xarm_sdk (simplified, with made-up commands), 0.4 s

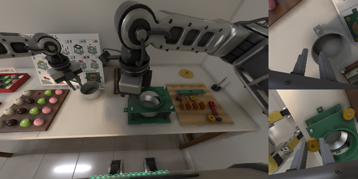R 300 -15 1038, 0 0 -100, 97 -25 0, 27. L 452 274 953, 1 0 -100, 67 -74 1, 25. Base. Camera 118 -4 1292, 66 -4 -75, -6 -100 0
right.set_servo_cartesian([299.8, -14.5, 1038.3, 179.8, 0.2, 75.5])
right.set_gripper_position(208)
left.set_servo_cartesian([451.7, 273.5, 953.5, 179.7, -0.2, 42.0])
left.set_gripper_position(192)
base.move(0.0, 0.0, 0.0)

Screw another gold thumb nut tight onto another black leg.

right.set_servo_cartesian([300.3, -6.6, 1002.4, 179.8, 0.2, 82.5])
right.set_gripper_position(131)
left.set_servo_cartesian([451.7, 273.0, 953.9, 179.7, -0.2, 42.0])
base.move(-0.1, 0.0, 0.0)
